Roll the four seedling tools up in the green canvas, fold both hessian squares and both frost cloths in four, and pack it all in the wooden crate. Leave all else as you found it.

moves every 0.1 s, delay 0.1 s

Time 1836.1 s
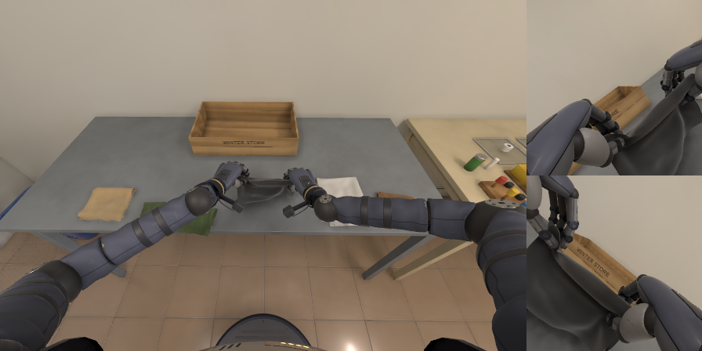C550 R524646369480586546473450582000t515545621i520561626m504559626r487554622l473555609e607582297 L484637367528586543471550418000t519457623i522442626m504444624r487448621l473446609e399607277 E500550

R499492498498500499500 L499492499
R500493498498500499500 L499492500498500501500
R499493498498501499500 L499492500498500501500
R499494497 L500492499498500500500
R499493497499500499500 L500492498498500500500
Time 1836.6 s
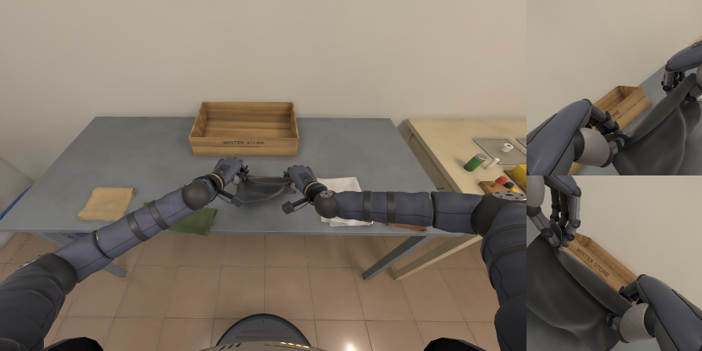C550 R524643368481588543473453584000t515545621i520561626m504559626r487554622l473555609e608579298 L484633366527588540471547417000t519457623i522442626m504444624r487448621l473446609e398605279 E500550

R500493497498500499500 L499492498e496492506
R499493497 L499492498498500501500e496492506
R499493497498500500500 L499492499e497494505
R499493497498500499500 L499492499498500500500
R499493496498500499500 L499493498498500500500
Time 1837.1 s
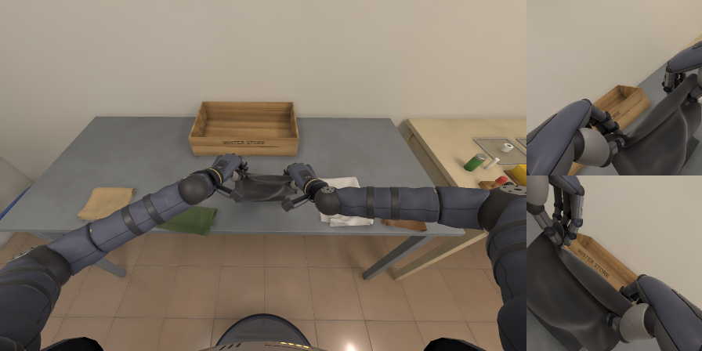C550 R523639366482590540473456586000t515545621i520561626m504559626r487554622l473555609e609576299 L484628365526589537471544415000t519457623i522442626m504444624r487448621l473446609e396601282 E500550

R499492496 L500492498498500500500
R499492497499501499500 L500492497498500501500
R499493496498501499500 L499493497
R499494496498500499500 L499493498499500500500
R499493497498500499500 L499492497498500500500
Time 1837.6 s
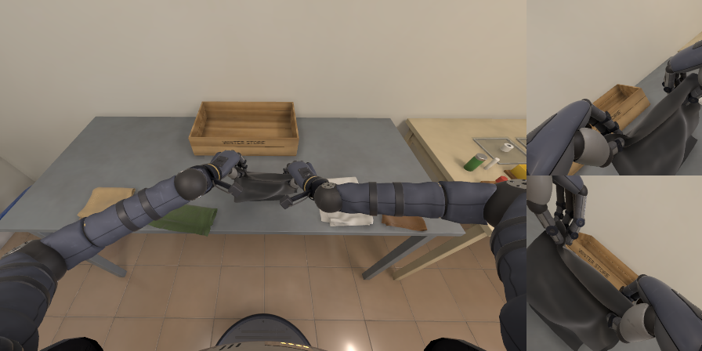C550 R523635364484591537472460587000t515545621i520561626m504559626r487554622l473555609e610572300 L483624364526590534471541414000t519457623i522442626m504444624r487448621l473446609e395598283 E500550

R499493496e500491503 L499492497498500501500
R499493496499500499500 L499494497498500501500
R500494497498500499500 L500494497
R499495497 L500495498499500500500
R500496498 L499497499499500500500
